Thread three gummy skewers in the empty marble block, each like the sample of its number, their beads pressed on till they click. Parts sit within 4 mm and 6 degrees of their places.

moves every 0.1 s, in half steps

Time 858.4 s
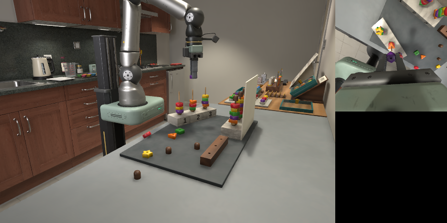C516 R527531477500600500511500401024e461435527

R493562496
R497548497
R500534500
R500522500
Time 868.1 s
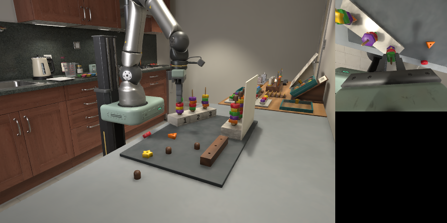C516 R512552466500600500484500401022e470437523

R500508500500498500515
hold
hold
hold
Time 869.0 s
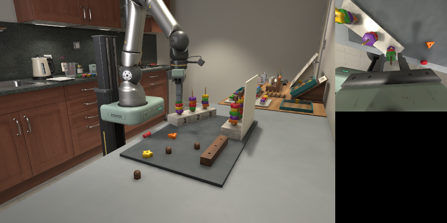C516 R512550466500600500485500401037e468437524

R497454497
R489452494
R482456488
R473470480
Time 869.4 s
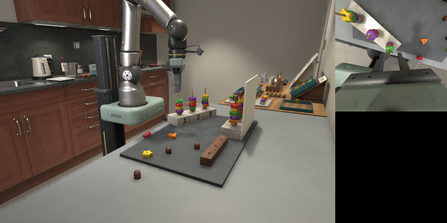C516 R510540465500600500485500401037e460436525

R465486473
R462502471497500495500
R463512469493502486505
R465518471488502480500
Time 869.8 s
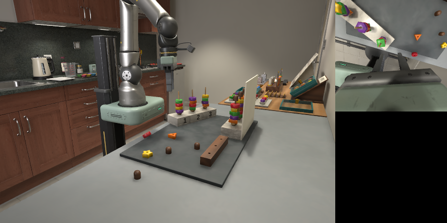C516 R502539458505600497484498401039e456435525

R469520469485500474500
R471522469483500470500
R473524470483502468500e463500501
R475524471483502468500
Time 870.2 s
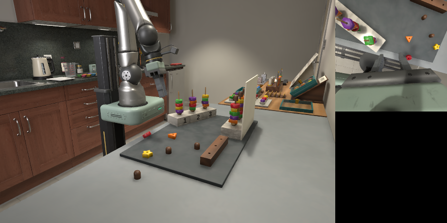C516 R496544452527595485482490402042e448435526

R476524472483500470500
R476522475485502474500
R480522483488502480500
R483518483488500483500
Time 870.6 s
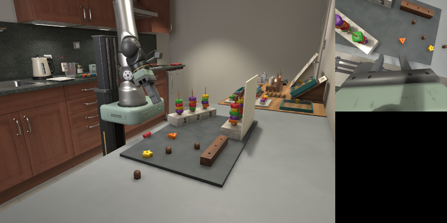C516 R490549447544586475478484404042e450435524

R481518476489500485500
R473522470492500491500
R470530470495500496500
R470534473
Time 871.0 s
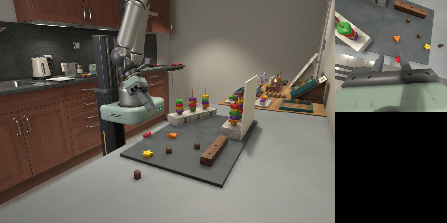C516 R485554441550581470476480405042e474439516

R472534477
R472534477
R474536475
R478540477
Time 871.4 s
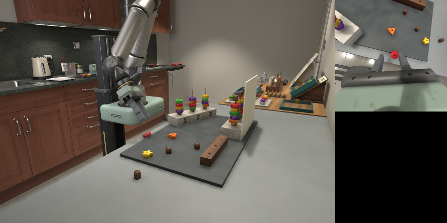C516 R479562436550581470476480405042e484446501

R487534481
R495524488
R499514494
R501506496
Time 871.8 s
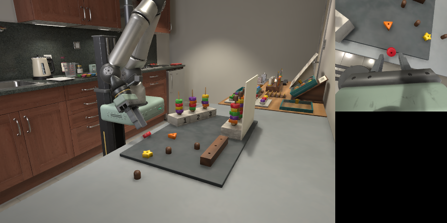C516 R477568433550581470476480405042e487451493

R501502498
hold
hold
R508514496497500495500
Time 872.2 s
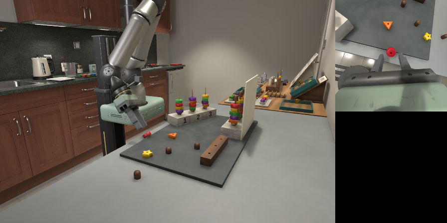C516 R477569432551581470476479405042e487452492

R515526492495500491500
R516526490
R514520493500500497497
R509514495501500498496
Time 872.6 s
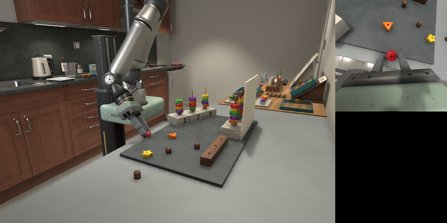C516 R480574431554578469476479405038e490456486

R504506495500500500497
hold
R502500501500500500497
hold
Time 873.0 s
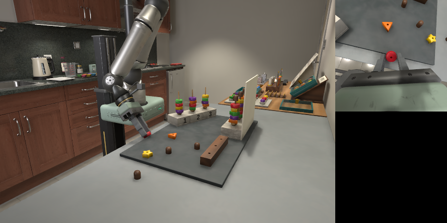C516 R481574430554578469476479405033e490457486

R500500500500500500497
hold
R500500500500500500497
hold
hold
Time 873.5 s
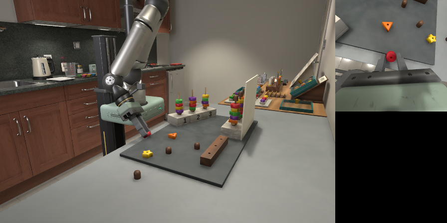C516 R481574430554578469476479405029e490457486

R500500500500500500497
hold
hold
R495478512500500503500e497480529
R494454526503502505497
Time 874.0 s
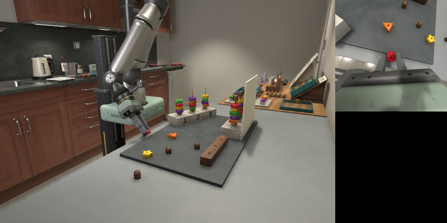C516 R480571432553579469476479405027e490455488

R508436543507502511500
R526432550510502513500
R535438552510502513500e417434626
R537450546510500513500e385446602
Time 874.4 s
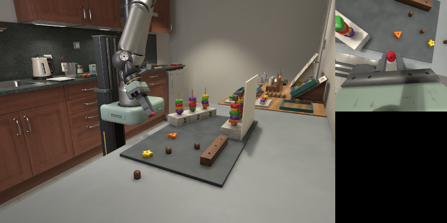C516 R486557443545586474476483404026e477441513

R538456542508500512500e358462574
R537460536507502511500e355478546
R539466532507502511500e385494526
R538466529505502509500e427500522
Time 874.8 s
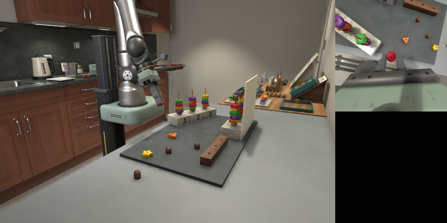C516 R495549450538590478477486404026e448435525

R542462537507502511500
R556454549510502513500
R566448555510502516500
R571450559512502517500
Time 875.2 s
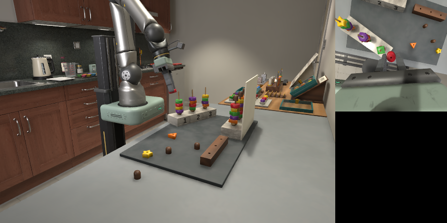C516 R507538461527595483477489403026e442435530

R574452558512502517500
R578454557511504515500
R578456557511504515500
R579460558512502517500
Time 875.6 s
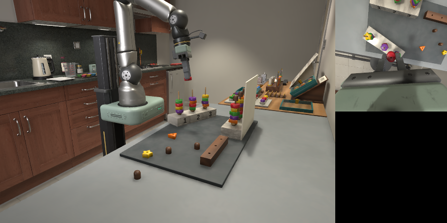C516 R524528474515598490476494403026e448435530

R582466558512500517500
R584472559511502515500
R573484553510502513500
R553500539508502512500
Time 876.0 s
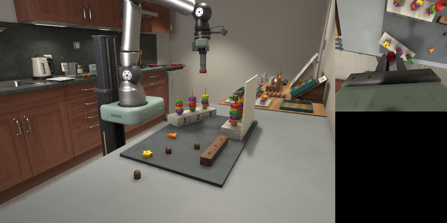C516 R541523486503600497475498403026e462435528

R533512522506500508500
R515514510505500504500
R503508503
hold
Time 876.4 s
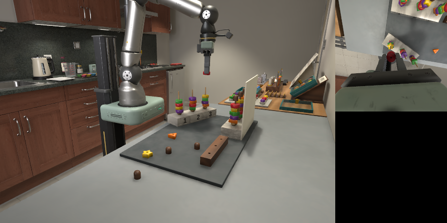C516 R544526488500600500475500403026e468436527

hold
hold
R499532504498500493500
R499562507496500486500
R498562506
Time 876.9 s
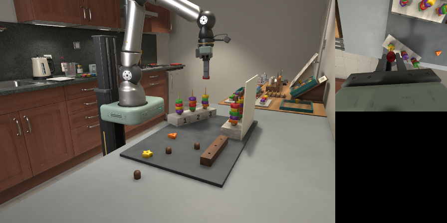C516 R544532489505600499475500403026e467436527

R499548502
R500534500
R500522500
R500512500
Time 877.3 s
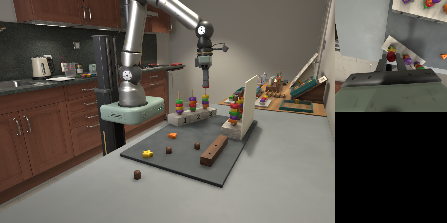C516 R543540489506600498475500403026e470437527

R502506501
R500502500
hold
R500500500
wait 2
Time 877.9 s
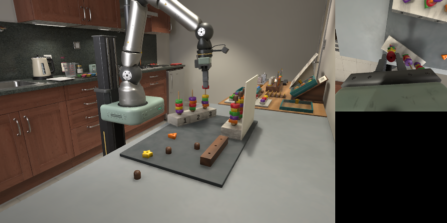C516 R543541489506600498475500403026e471437526

R500520497
R499538494
R499534494
R498520496
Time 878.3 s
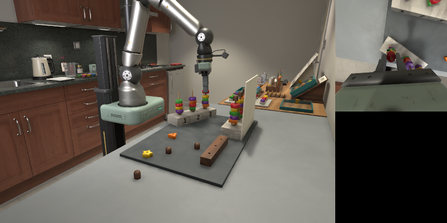C516 R543547488506600498475500403026e474438526

R498510499
R501506498500500500516
hold
R500500500
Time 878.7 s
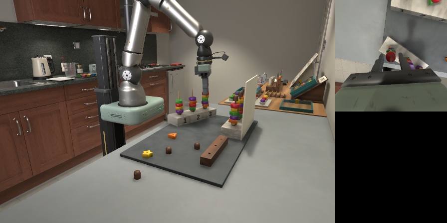C516 R543549488506600498475500403042e475438525

hold
hold
hold
R497472497500494500500
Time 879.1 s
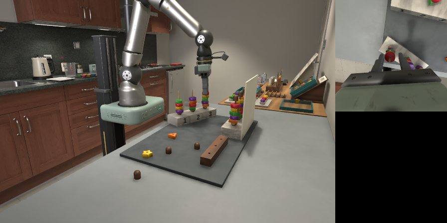C516 R543548488506600498475500403042e475438525

R492446494500490500500
R478434474500482500500
R464440449499476502500
R452460429499474502500
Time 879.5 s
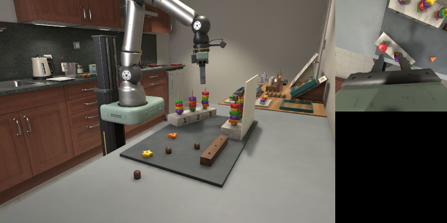C516 R537535480506600499490499400042e467436526

R447486417500474503500
R446506411500474503500
R445516410499474502500
R446520411499472502500
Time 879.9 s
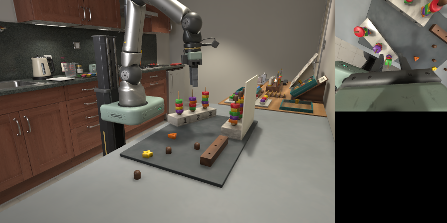C516 R525536461505600500510499401042e468437522

R448524413499472502500
R448528413499474502500
R446528414499474502500
R449530414499474502500e534520453
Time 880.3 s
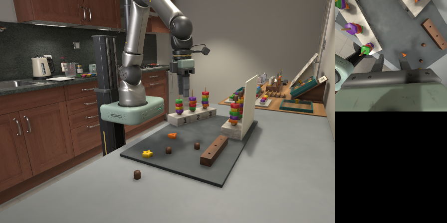C516 R514542441504600501530499405042e474440513

R449532414499474502500
R449534414499472502500
R446536414499472502500
R450536417499474502500
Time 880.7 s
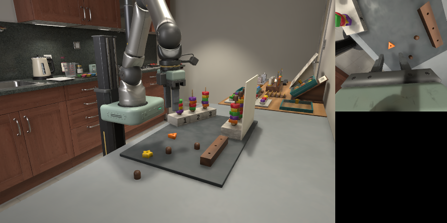C516 R502550422502600501549500413042e480445500

R450538417499474502500
R450540417499472502500
R450540417499474502500
R453542419499474502500
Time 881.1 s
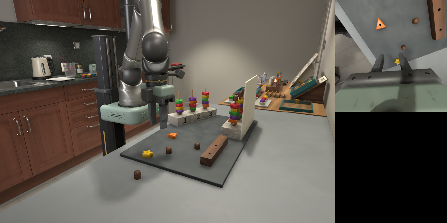C516 R491558404501600501566500425042e480454483

R454544423499474502500
R464540439497476500500
R478532461497482500500
R490520481
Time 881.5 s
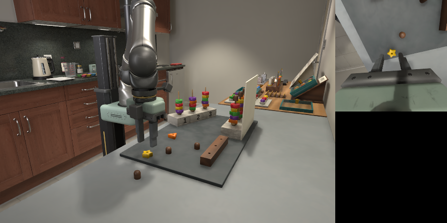C516 R485567392500600501577500436042e478463471

R495512493500498500500
R500504500
R502502501
hold
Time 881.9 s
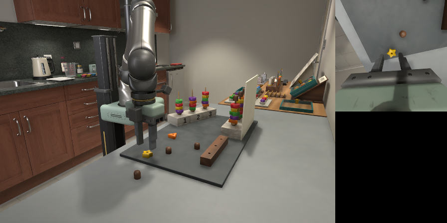C516 R484568392500600501577500436042e478464470

hold
R500516500500498500500
R500532500499496502500e510512490
R500534500e512514492
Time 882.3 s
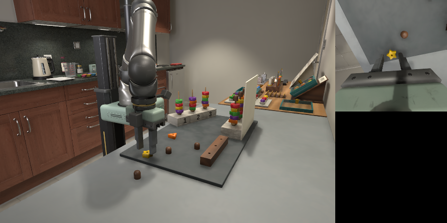C516 R485572392500600500578500438042e479465469

R503524500500500500497e506510492
R497516500500500500496e501506493
R498510499500500500497e500504497
hold
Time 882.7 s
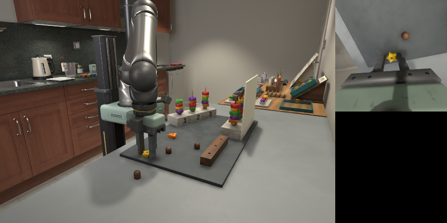C516 R485575392500600500578500438035e479467467

R500500500500500500497
hold
R500500500500500500497
hold
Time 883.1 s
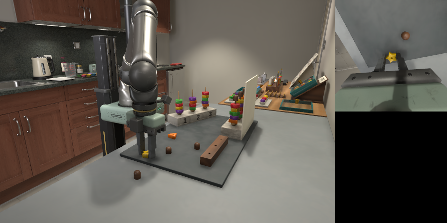C516 R485575392500600500578500438030e479467467

R500500500500500500497
hold
hold
hold
R500500500500500500497
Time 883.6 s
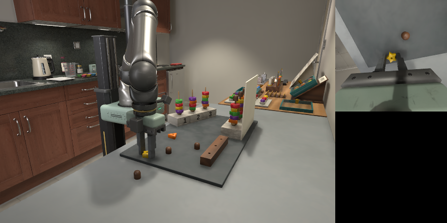C516 R485575392500600500578500438029e479467467

hold
hold
R507478514500502500500
R515454528
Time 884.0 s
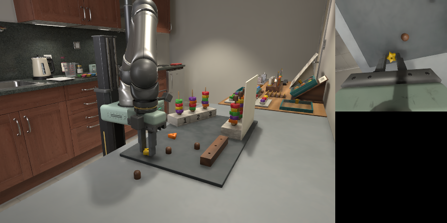C516 R486572394500600500578500437027e479465469

R526440550500504500500
R535440571500508500497
R542442581500508500496
R542446584500508500508
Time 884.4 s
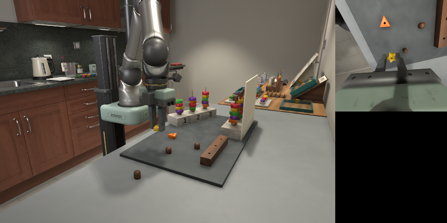C516 R493559409500600499574500433027e480454483

R544452585502508501500
R545454587503508500500
R545456587501508498500
R544456588500508500500
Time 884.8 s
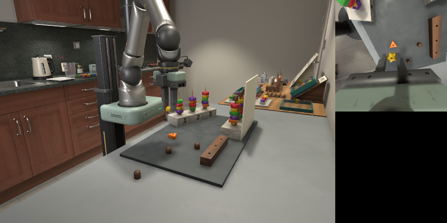C516 R503549429500600499570499429027e477444500

R545458589500508500500
R547460588502506501500
R545460587502506501500
R547460588501508498500
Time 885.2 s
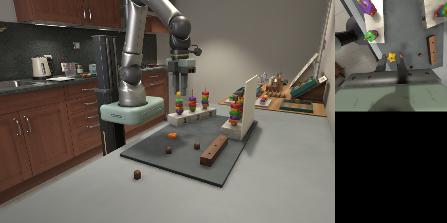C516 R513540448500600499566500425026e471439514

R545462589501508498500
R545462589502508501500
R547462591502508501500
R545464587501508498500
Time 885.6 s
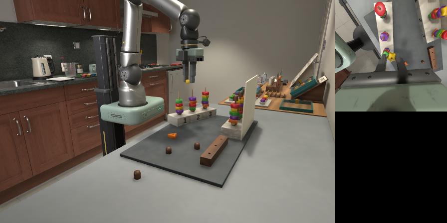C516 R523531468500600500561500421026e463436524

R533474569501506498500
R523484548500504500500
R514490527
R507494514
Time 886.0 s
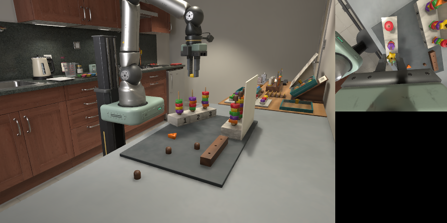C516 R528528478500600499559499419026e460435527

R505498504
hold
hold
R500500500
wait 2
R494530498500502500500
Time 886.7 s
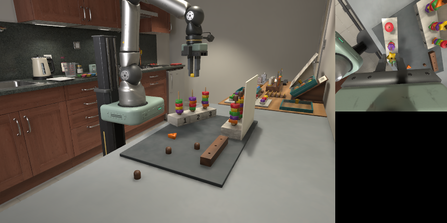C516 R528528478500600500559500419026e460435527

R488556495
R491556495
R496544499
R498532499
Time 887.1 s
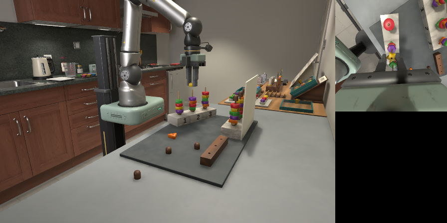C516 R526539477500600500558500419026e463436525

R500522500
R500512500
R500506500
hold
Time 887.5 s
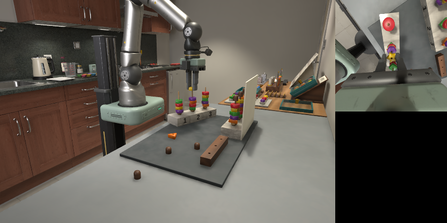C516 R526542477500600500558500419026e465436524

hold
hold
R503518500502500501500
R507536501
